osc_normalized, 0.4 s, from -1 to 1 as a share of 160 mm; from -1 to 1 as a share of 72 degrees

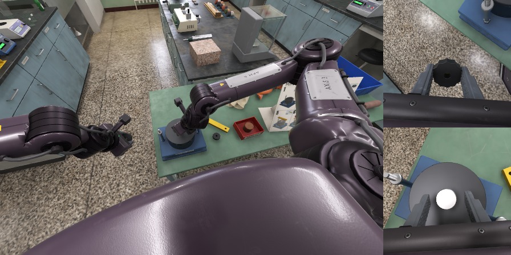R 438 -85 169, 47 18 -86, 36 -93 0, 56. L 430 148 219, 47 -10 -88, -82 -43 -39, 42. Base. Head -20 59. Camera 120 -23 694, 48 -18 -86, -35 -94 0

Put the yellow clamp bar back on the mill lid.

[0.129, -0.423, 0.188, -0.010, 0.016, 0.073, -0.01, -0.001, -0.001, 0.001, 0.000, 0.000, 0.000, 0.41, 0.000, 0.000, 0.000, 0.000, 0.000]
